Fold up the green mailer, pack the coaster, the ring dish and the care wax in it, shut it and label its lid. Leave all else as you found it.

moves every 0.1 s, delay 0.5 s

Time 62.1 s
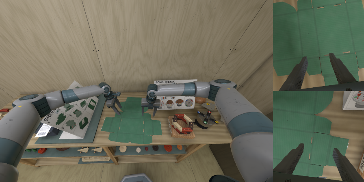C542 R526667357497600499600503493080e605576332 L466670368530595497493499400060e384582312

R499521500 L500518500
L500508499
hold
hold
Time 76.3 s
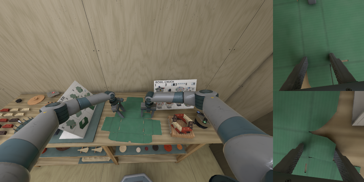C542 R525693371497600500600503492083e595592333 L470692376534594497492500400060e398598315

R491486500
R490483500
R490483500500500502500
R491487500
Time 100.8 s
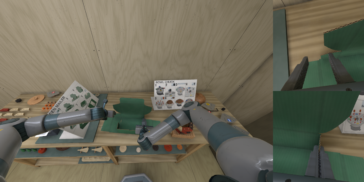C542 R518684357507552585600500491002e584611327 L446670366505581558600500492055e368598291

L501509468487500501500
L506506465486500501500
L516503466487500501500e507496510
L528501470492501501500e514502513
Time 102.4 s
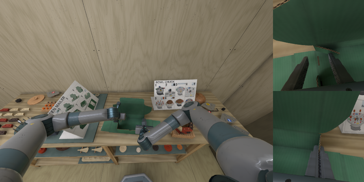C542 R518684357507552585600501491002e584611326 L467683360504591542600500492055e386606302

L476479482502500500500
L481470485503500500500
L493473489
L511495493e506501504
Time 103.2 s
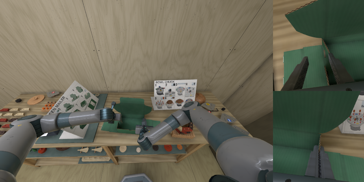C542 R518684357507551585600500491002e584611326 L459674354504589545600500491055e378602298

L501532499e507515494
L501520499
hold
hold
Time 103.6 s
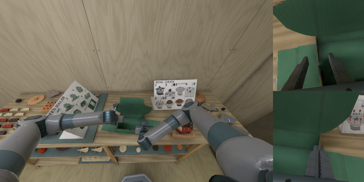C542 R518684357507551585600501491002e583611326 L464680353504589545600500491055e381605299

hold
hold
hold
L500499499
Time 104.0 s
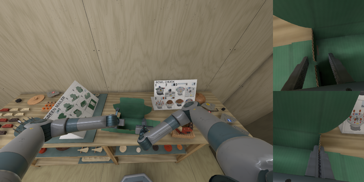C542 R518684357507551585600500491002e584611326 L465690353504589545600500491055e384610298

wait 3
L501500499500500500460
L501500499500500500460
L501499499500500500460
L500499500500500500482
hold
hold
L502502500
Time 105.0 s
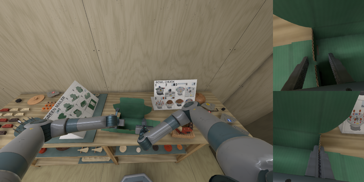C542 R518684357507551585600500491002e584611326 L465690353504589545600500491049e383610297

L502507500
L502510500
L502511500
hold
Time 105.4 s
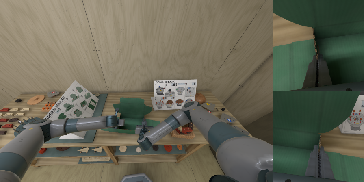C542 R518684357508551585600500491002e584611326 L464690353504589545600500491002e383610297

hold
hold
hold
hold
R501503500497500500540
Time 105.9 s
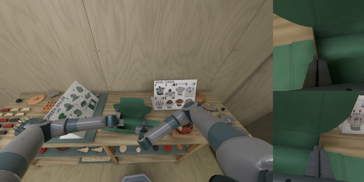C542 R518684358507551586600500491002e584611327 L464691353504589545600500491003e383611298

R501499500495499500540
R502497501496499500533 L502508499501499500500
R501496501
hold
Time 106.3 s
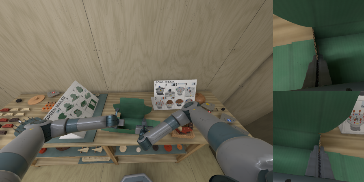C542 R518684358507551586600500491002e583611327 L464691353504589545600500491003e383611298

hold
hold
R500500498
R497501491497500500500
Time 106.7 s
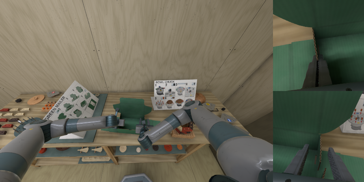C542 R518684357507554584600500492055e585609327 L464691353504589545600500491003e383611297

R493500483494500500500e494501501
R484497479492500501500e488500503
R477493479492500501500e483500504
R475490484491500501500e482498505
R479487488491500501500e486495506
R487479490490500501500e495488508
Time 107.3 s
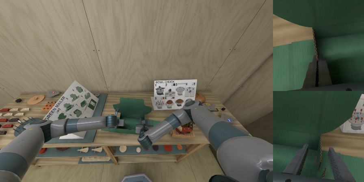C542 R518684356507555583600500492055e585609327 L464691353504589545600500491003e383611297

R496471490489500501500e505482509
R508468490488500501500e517476509
R520471490487500501500e529474506
R536483487488500501500e543478499
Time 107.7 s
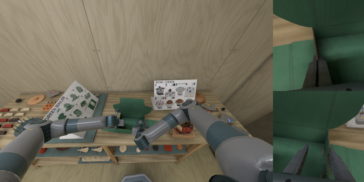C542 R511682350506563577600500492055e580610328 L464691353504589545600500491003e383611297

R549496483490500501500e554483491
R556506479491500501500e559488483
R555510476493500501500e557491479
R545515471498500500500
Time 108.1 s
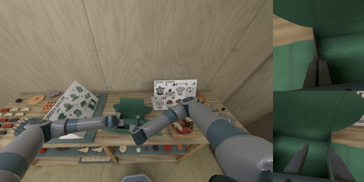C542 R509673346506573569600500492055e581604331 L464691353504589545600499491003e383611297

R533522466504501499500
R521528462510501498500
R513532461515500498500
R508536468518500499500e490556465 L502508499500500495500
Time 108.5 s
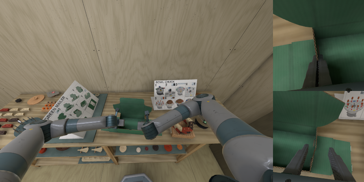C542 R523670341505581558600500492055e598597329 L464691353504589545600499491003e383611297

R506537476519500499500e494556458 L502507499500500491500
R504526487514500499500e499540464 L502507499499500486500
R502513495e504522477 L502506499499500485500
R501503505e507506489 L502506499499500488500
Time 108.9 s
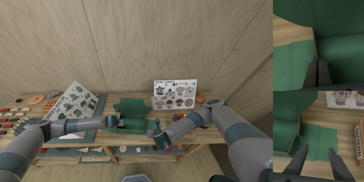C542 R537678328505578562600500492055e608608318 L464691353504589545600500491003e383611297

R501501511e509500493
R502500518e511497495
R502499521e510494498 L503507499500499500500
R502499516 L503507499501500504500
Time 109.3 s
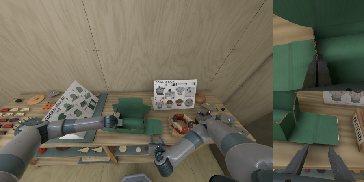C542 R538689321506566575600500492055e606622308 L464691353511589545599492491002e380610295

R500498508 L503508499501500509500
R496497502 L502508499501500512500
R494495501 L502508499501500513500
R491494501 L502509498501500512500
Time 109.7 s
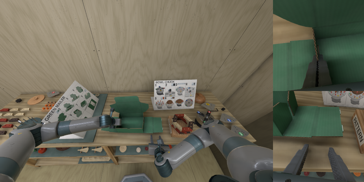C542 R539690324506564576600500492055e609623304 L464691353520588544598482492002e376610291

R490493501 L501509498501499511500
R489492501 L501509498500499508500
R489491501500499501500
R487491502497495505500 L500509498500500503500
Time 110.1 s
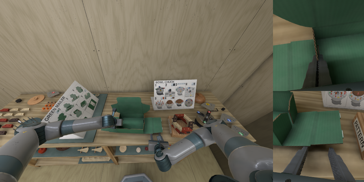C542 R539690328507564576600500492055e611622304 L464691353511589545599491492003e380611294

R486491505493490510500e520476509 L500509498500499501500
R487492507492488513500e530467509 L500508498499499500500e501501501
R489493508492488514500 L500508498499500499500
R489490508492488513500 L500508498499500499500
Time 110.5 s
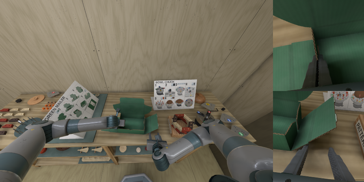C542 R536688328507564576600500492055e608623305 L464691353503589546600502491003e384612297

R490485508492490512500
R493474508495493508500
R496466508e513473508
R498461509499499501500e505475512
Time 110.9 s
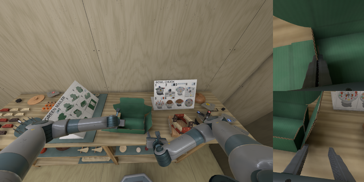C542 R531685330494569572600508500055e612617308 L465691353503589546600501492003e384612297

R498459510500501499500e497478516
R496466510500505495500
R493476509499508491500
R490486508499510488500
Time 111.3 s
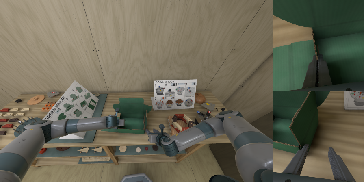C542 R528680332476573564597522511055e622606309 L464691353504589546600499492003e383611297

R489493507499510488500
R487499507500509489500
R485505507500508490500
R484510508500507492500e457511514
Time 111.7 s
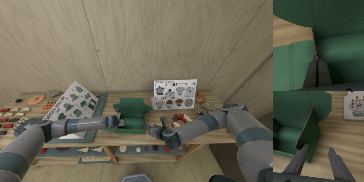C542 R527667336477573564597522510055e622598314 L464691353504589546600500492003e383611297

R484514509500506494500
R487518510
R491521509
R496523509
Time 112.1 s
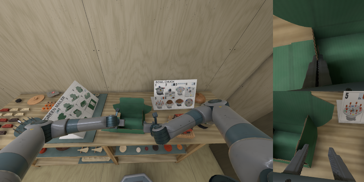C542 R524663338494576564600508499055e607601323 L465691353504589546600500492003e384611297

R500524508
R504524507e502505496
R506523506
R504524505
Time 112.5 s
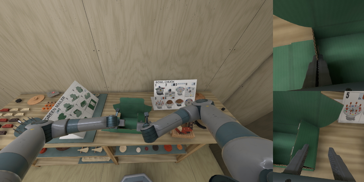C542 R518667341505577564600501492055e594605326 L465691353503589546600500493002e384611297

R502527505
R500528505
R500526505e496508496
R500518504
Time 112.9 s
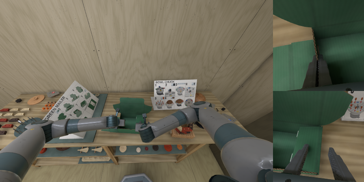C542 R517675344505576564600500492055e594608325 L465691353503589546600500493002e384611297

hold
hold
hold
hold
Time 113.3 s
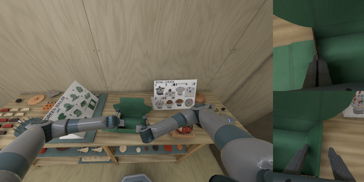C542 R518684346505576564600501492055e594611323 L465691353503589546600500493002e384611297

R500500499500500500460
R499500499500500500460
R499499499500500499460
R504499500500501498474
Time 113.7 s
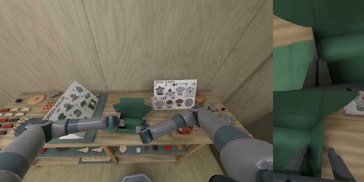C542 R518688347505576564600500492055e593612322 L465691353503589546600500493002e384611297

hold
hold
hold
L499500500500500500500
hold
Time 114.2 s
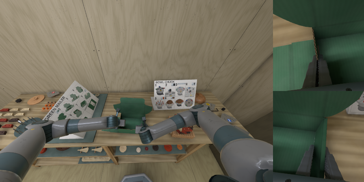C542 R517688347504576565600501492022e593612322 L465691353504589546600500492003e384612297

hold
hold
R499500500
hold
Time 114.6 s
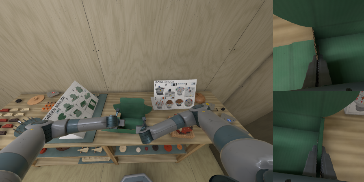C542 R518688347505576565600500492009e593612322 L465691353504589546600500492002e384611297

L500499499
hold
hold
hold
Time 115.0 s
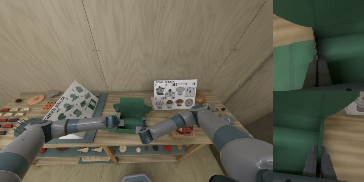C542 R518688346505576564600500492009e593612322 L464691353504589546600500492002e384611296

R500500500499501500508 L501499499500500500532
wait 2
R500500499500500500500
L500499499
L499488491
L499473481
L499456475
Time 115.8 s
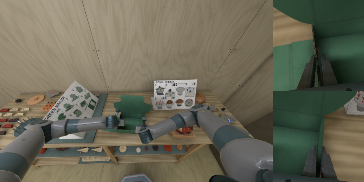C542 R518688347506577564600500492009e593612322 L465691353504589546600500492031e384611296

L499446475e486480504
L503446479499500500500e493477511
L511453485496500500500
L527468495490500501500
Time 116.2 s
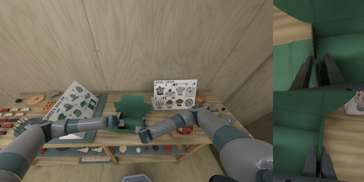C542 R518688346506577564600500492009e593612322 L465690352504589546600500492034e383611296

L544484505484500502500
L556494512480500502500
L562499513478501502500e569493542
L563500511480500502500e570493536
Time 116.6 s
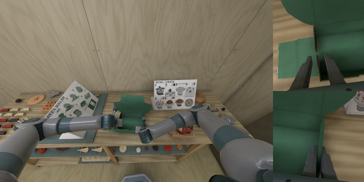C542 R518688347506577564600500492009e593612322 L465671344504589546600499492034e379604298

L564502507482500501500
L563504503485500501500
L561506500488500500500
L549511499492500500500
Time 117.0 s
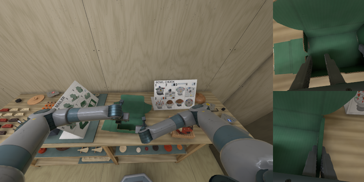C542 R518688346506577564600500492009e593612322 L477666345503595532600500492034e392602309

L532518499495500500500
L515521499
L505520499
R500501500 L500517499
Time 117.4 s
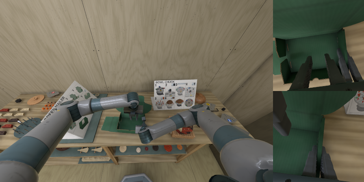C542 R517688346506577564600500492009e592612322 L501667348500600507600500492034e423601320

R500502500 L499516499
L499517499500500500500
R500502500
hold
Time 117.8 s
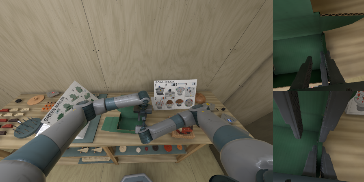C542 R517688346505577564600500492009e592612322 L512672348500600500600500492034e432603321

hold
hold
L498518499
L499519499
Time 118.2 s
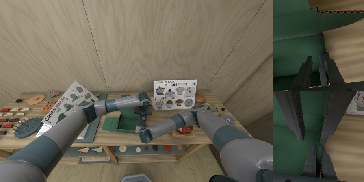C542 R518689348506577564600500492010e593612323 L513675349501600500600499492033e433605321

hold
hold
hold
hold
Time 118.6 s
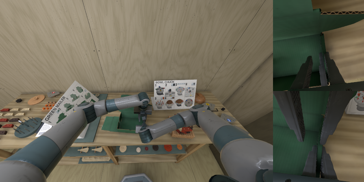C542 R518688348505577564600500492010e593612323 L513675350502600500600498492033e432605321

hold
hold
hold
R500501500500500500508 L498518499
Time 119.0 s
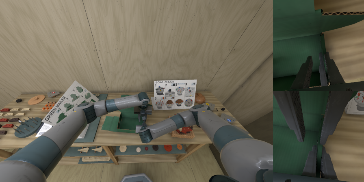C542 R518689348505577564600500492010e593612323 L513675350502600500600498492033e432605321

hold
hold
hold
R500503500500500499490 L492500500501500503522e496494503
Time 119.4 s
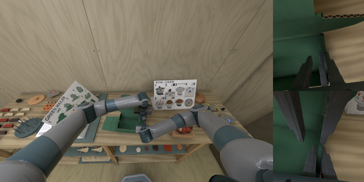C542 R518689348505577564600500492010e593612323 L513675350502600500600498492033e432605321

R500506500 L483484500502500503500
L465476502504500502500
R500506499 L450475503507500501500
L437481503509501500500
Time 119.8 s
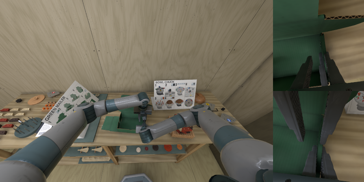C542 R518689348505577564600501492010e594612323 L513675350503600500600497491033e432605321

L433487501511501500500
L433493500514500499500
L434499497517500499500e429498469
L434502495519500498500e429499462
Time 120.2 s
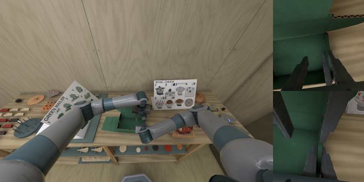C542 R517688347505577564600500492009e592612322 L508671349501600502600499491055e427602321

L435503494519500498500e431499456
L439506493518500499500e437502452
L444510492517500499500e445503451
L449515489516500499500
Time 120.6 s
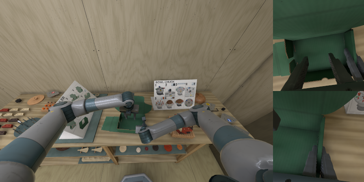C542 R518689347505577564600500492009e593612322 L486666350502599515600500491055e404600316

L453517486515500499500
L463521478514500499500
L472525471515500499500
L481529466515500499500
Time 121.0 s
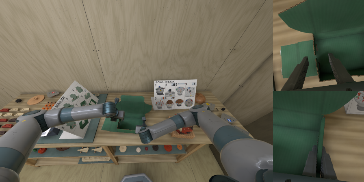C542 R518689347506577564600500492009e593613322 L463667349504593537600499491055e379600301

R500506499500500501500 L485531467516500499500e487524450
R501505499501500505500 L489533474517500499500e494525454
R501505499501500510500 L492533481518500498500e500526460
R502504499502500514500 L497524489513500499500
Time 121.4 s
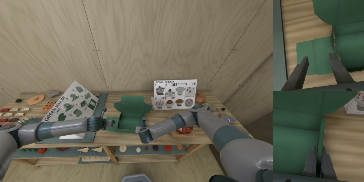C542 R518689347506577564600499492009e593612322 L447673344505584554600500491055e363602283

R502504499502500515500 L500512497
R501504499501500511500 L502502506
L501500511
L501499517
